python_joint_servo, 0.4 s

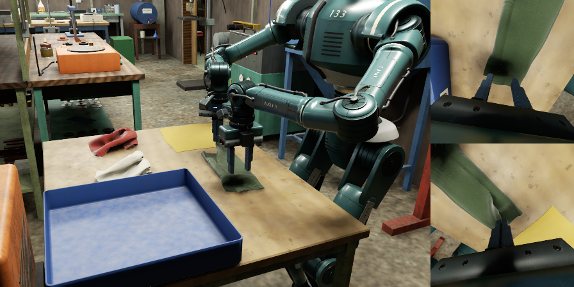R joints 57 33 -74 108 63 -95 17, 399 -108 74, 0 0 -100, 80 -60 0, 2. L joints 60 29 -78 101 63 -91 -22, 419 90 60, 0 1 -100, -100 1 0, 40. Torso joints 434. Base. Camera 873 958 518, -37 -85 -37, -92 40 2
right.servo_j([0.988, 0.579, -1.292, 1.885, 1.094, -1.658, 0.293])
right.gripper.move(0.002)
left.servo_j([1.040, 0.507, -1.367, 1.763, 1.101, -1.596, -0.381])
left.gripper.move(0.040)
torso.move(0.434)
base.move(0.000, 0.000, 0.000)

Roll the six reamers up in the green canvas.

right.servo_j([1.008, 0.591, -1.279, 1.969, 1.127, -1.710, 0.315])
right.gripper.move(0.000)
left.servo_j([1.078, 0.449, -1.347, 1.743, 1.131, -1.645, -0.356])
